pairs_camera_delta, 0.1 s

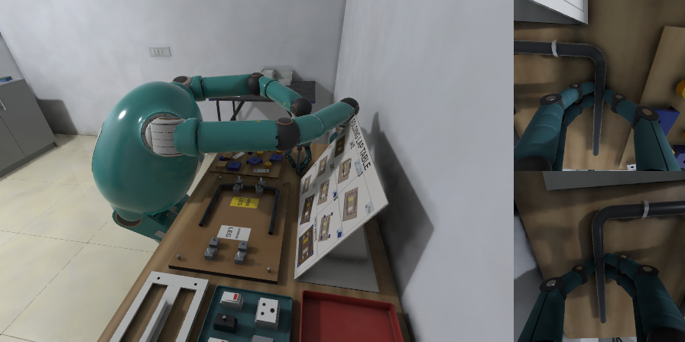R 320 -20 1002, 4 83 55, -98 -8 18, 11, tips 0 -14 146, 12 14 147, -12 14 147. L 165 -26 1021, 3 84 55, -98 -8 17, 11, tips 0 14 146, 12 -14 147, -12 -14 147. Base. Camera 563, -4 -83 -55

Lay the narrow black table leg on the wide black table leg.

R: position x=+1 y=+2 z=+1 grip=-11 thumb thumb_x=+0 thumb_y=+22 thumb_z=-12 index index_x=+0 index_y=-18 index_z=-8 middle middle_x=+0 middle_y=-19 middle_z=-8 | L: position x=+0 y=+2 z=+1 rotation rx=+0.1 ry=+0.0 rz=+0.0 grip=-11 thumb thumb_x=+0 thumb_y=-22 thumb_z=-12 index index_x=+0 index_y=+20 index_z=-8 middle middle_x=+0 middle_y=+18 middle_z=-8 | base forward=+0 left=+0 turn_left=+0.0
